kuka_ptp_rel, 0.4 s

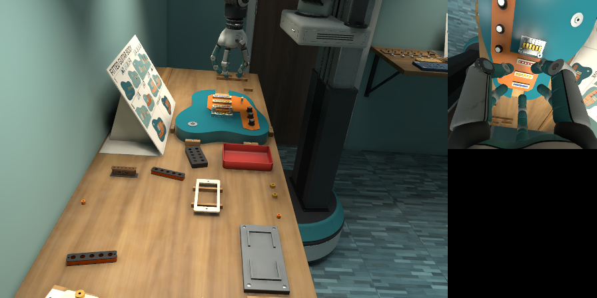R joints -43 31 109 0 40 88, 431 347 191, 0 0 -100, 70 -71 0, 60, tips 0 -38 146, 36 -12 146, 22 31 146, -22 31 146, -36 -12 146. Torso joints 830. Base. Camera 600 1634 600, -11 -87 -49, -99 9 7

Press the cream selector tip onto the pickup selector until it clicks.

END
